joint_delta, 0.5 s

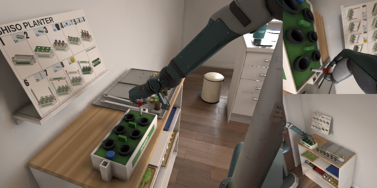R joints -78 27 112 -10 -47, 196 591 1001, 51 27 -82, -41 91 4, 6, tips 16 32 124, 15 61 125, 6 44 66. Torso joints 649. Base. Camera -370 222 1438, 73 46 -51, 52 -85 -4

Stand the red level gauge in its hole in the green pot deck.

R499507502491501494t500503499i500497499m500500500 B500500500
